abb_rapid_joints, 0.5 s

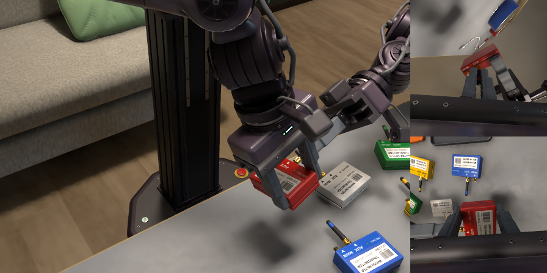R joints 101 60 -102 108 -64 6 134, 515 -204 131, 22 30 -93, 12 -95 -27, 54. L joints 80 31 -110 100 5 10 -157, 475 -147 134, 12 -95 -28, 66 -13 74, 7. Torso joints 688. Camera 809 -541 570, -64 42 -64, 55 84 0
T_ROB_R: MoveAbsJ [101.1,60.4,-102.2,108.3,-64.1,5.9,134.2], vmax, fine, tool0;
T_ROB_R: g_MoveTo 54.3;
T_ROB_L: MoveAbsJ [79.9,31.1,-110.2,100.2,4.5,10.0,-157.3], vmax, fine, tool0;
T_ROB_L: g_MoveTo 6.5;
Set_torso [687.5];

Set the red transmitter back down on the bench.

T_ROB_R: MoveAbsJ [101.1,60.4,-102.2,108.4,-64.1,5.9,134.2], vmax, fine, tool0;
T_ROB_R: g_MoveTo 44.7;
T_ROB_L: MoveAbsJ [68.3,33.4,-95.3,100.4,-6.8,9.6,-102.9], vmax, fine, tool0;
T_ROB_L: g_MoveTo 0.0;
